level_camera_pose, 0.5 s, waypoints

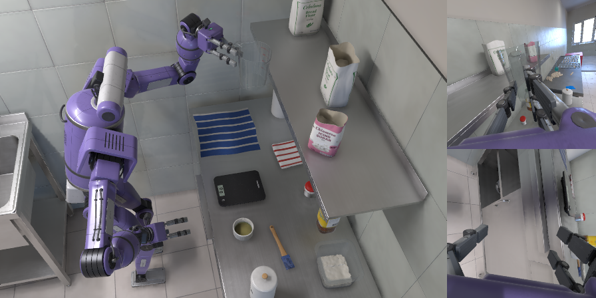R -221 1685 930, 65 58 49, 72 -68 -16, 128. L 35 998 1283, 71 7 -70, -70 0 -71, 21. Camera 2506, -1 77 64, 100 1 0
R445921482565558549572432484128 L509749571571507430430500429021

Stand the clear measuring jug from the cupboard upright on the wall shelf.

R445921482565558548572432484128 L529744581577507436436500423000
